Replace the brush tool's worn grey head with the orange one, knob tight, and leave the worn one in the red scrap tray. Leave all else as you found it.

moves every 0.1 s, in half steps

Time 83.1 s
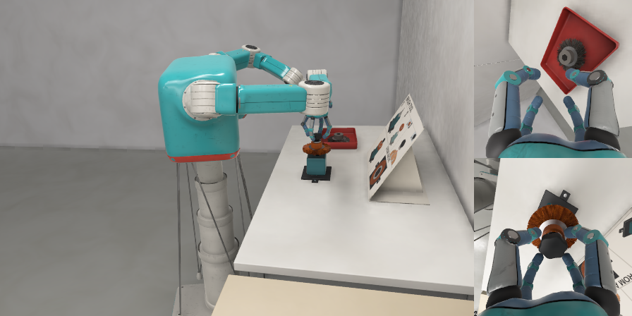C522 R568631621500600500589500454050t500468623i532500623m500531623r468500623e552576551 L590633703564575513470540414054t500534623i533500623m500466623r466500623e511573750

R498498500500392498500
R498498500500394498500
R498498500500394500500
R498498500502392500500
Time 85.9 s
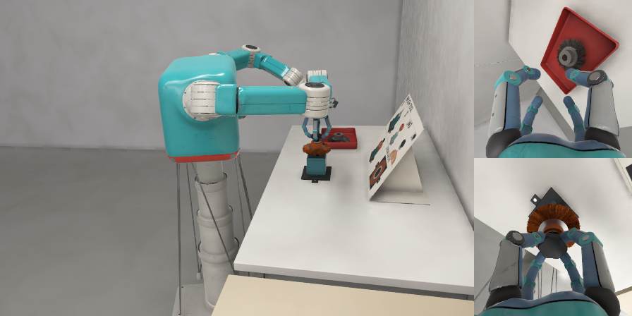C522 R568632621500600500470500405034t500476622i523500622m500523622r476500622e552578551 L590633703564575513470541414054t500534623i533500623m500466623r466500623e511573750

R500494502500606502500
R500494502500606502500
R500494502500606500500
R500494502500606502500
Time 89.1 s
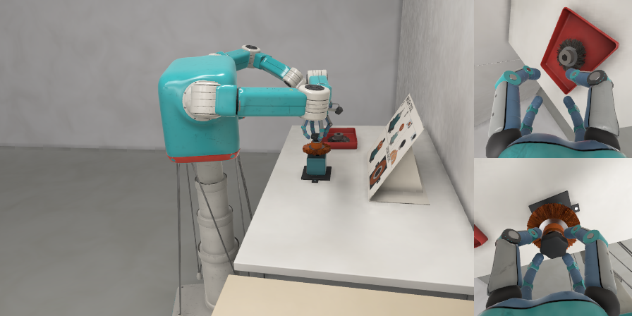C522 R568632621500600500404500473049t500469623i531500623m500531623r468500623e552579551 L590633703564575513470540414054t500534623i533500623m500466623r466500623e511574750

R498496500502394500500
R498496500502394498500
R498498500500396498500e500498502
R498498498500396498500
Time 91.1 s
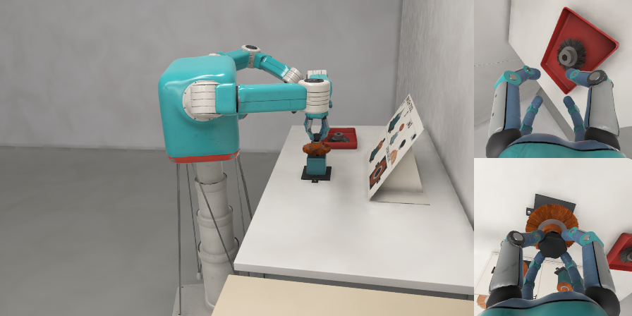C522 R568632621500600500572500569038t500474624i525500624m500526624r474500624e552575551 L589633703565575513470541414054t500534623i533500623m500466623r466500623e511574750

Rt500515492i478500489m500478489r523500488
Rt500527482i463500473m500463474r538500473
Rt500532478i458500466m500459467r542500466
Rt500531479i459500467m500460468r541500467
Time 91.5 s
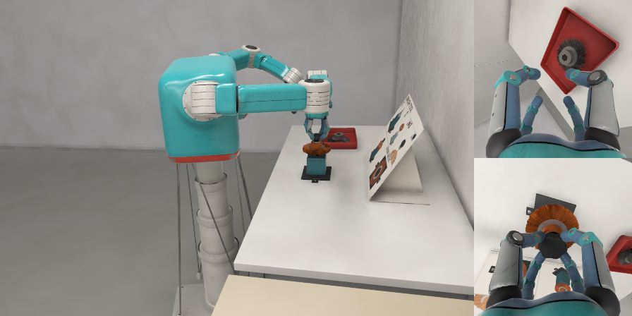C522 R568632621500600500571500570034t500476622i524500622m500524622r476500622e552575550 L590633703564575513470540414054t500534623i533500623m500466623r466500623e511574750

Ri460500468m500460469r541500468
Rt500530480m500460470
R500490502
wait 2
R500490502500544500500
R500492502500588500500
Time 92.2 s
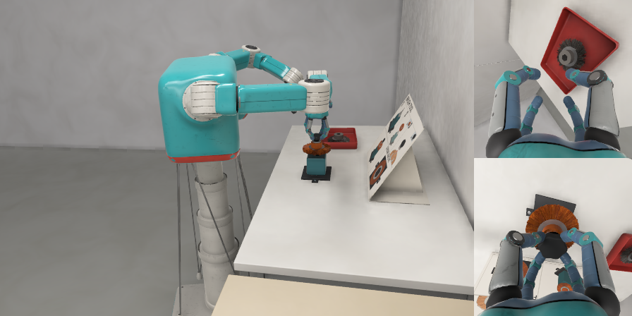C522 R568632621500600500579500561034t500476622i524500622m500524622r476500622e552575551 L590633703564575513470541414054t500534623i533500623m500466623r466500623e511574750

R500492502498608500500
R500490500498610500500
R500490500500612500500e500508500
R500492500500610500500
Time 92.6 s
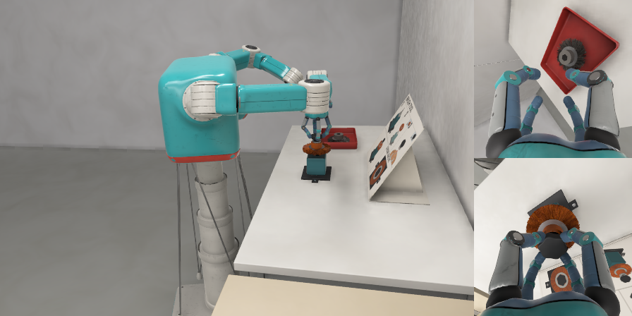C522 R568632621500600499600500496034t500476622i524500622m500524622r476500622e552576551 L590633703564575513470540414054t500534623i533500623m500466623r466500623e511574750

R498492500500610502500
R498490502500610502500
R498490502500610502500
R498492502498610502500
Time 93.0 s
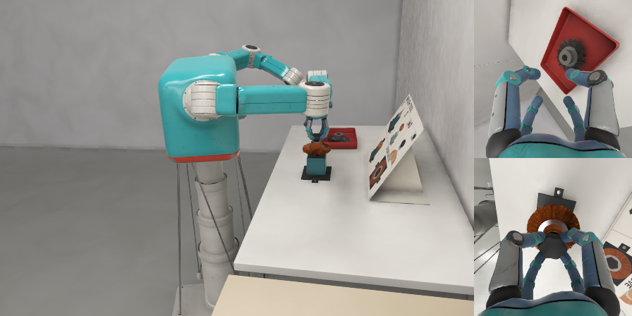C522 R568632621500600500558500419034t500476622i523500622m500524622r476500622e552577550 L590633703564575513470541414054t500534623i533500623m500466623r466500623e511574750

R498492502498610502500
R498490502500610500500
R498490502500608500500
R498492502500608502500
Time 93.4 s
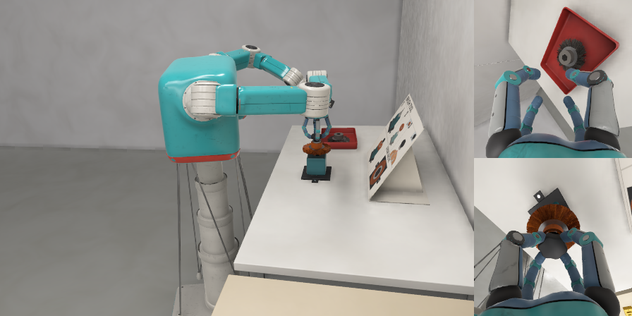C522 R568632621500600500482500402034t500476622i523500622m500524622r476500622e552577551 L590633703564575513470541414054t500534623i533500623m500466623r466500623e511574750

R498492502500610502500
R498490502500610502500e498510498
R498490502500610502500
R500492502500610502500
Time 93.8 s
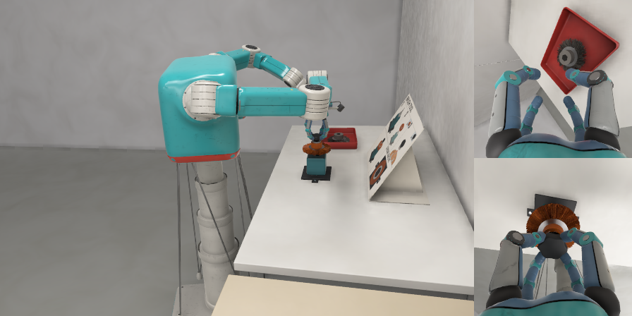C522 R568632621500600500422500437034t500476622i523500622m500524622r476500622e552579551 L590633703564575513470541414054t500534623i533500623m500466623r466500623e511573750

R500492502500610500500
R500490502500610500500
R500492502500610502500
R500492502500610502500
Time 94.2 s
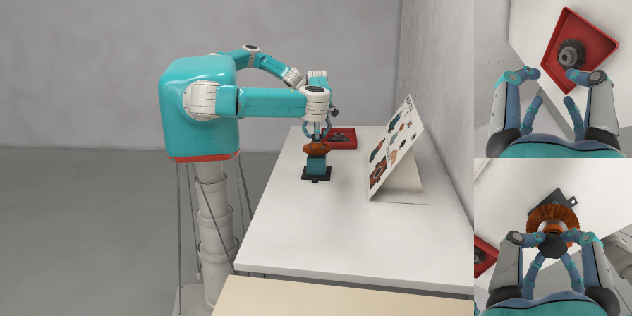C522 R568632621500600500402500522034t500476622i524500622m500524622r476500622e552581551 L590633703564575513470541414054t500534623i533500623m500466623r466500623e511573750

R500492502500612502500
R500492502500606500500
R498492502500568500500
R498492502500530500500
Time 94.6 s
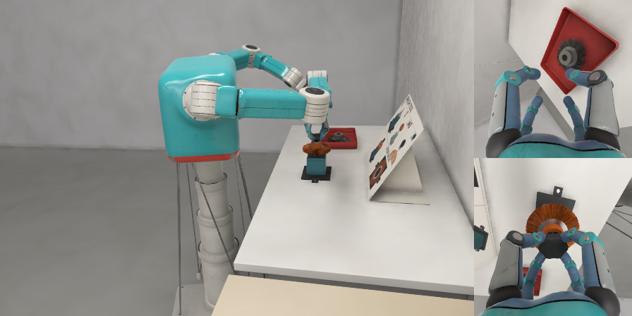C522 R568632621500600500435500576034t500477621i524500622m500524622r477500622e551582551 L590633703564575513470541414054t500534623i533500623m500466623r466500623e511573750

hold
hold
R500490502t500523487i467500479m500467479r533500479
Rt500508497i487500495m500487495r513500495
R500488502t500499500i501500500m500501500r499500500
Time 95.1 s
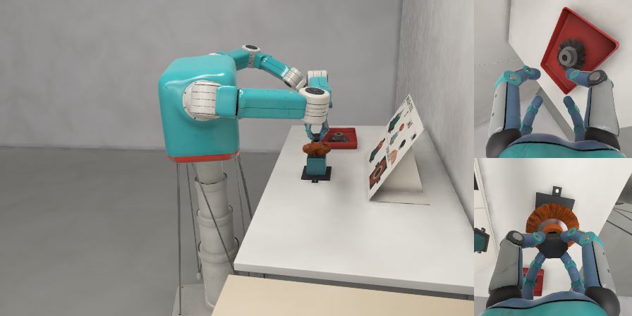C522 R568632621500600500436500577034t500477622i524500622m500524622r476500622e551582551 L590633703564575513470541414054t500534623i533500623m500466623r466500623e511573750

R498484500t500498500i501500500m500502500r498500500
R498470500t500497500i502500500m500502500r497500500
R498454496t500497500i502500500m500503500r496500500
R497442480504502492500t500489500i511500500m500511500r488500500e505480474
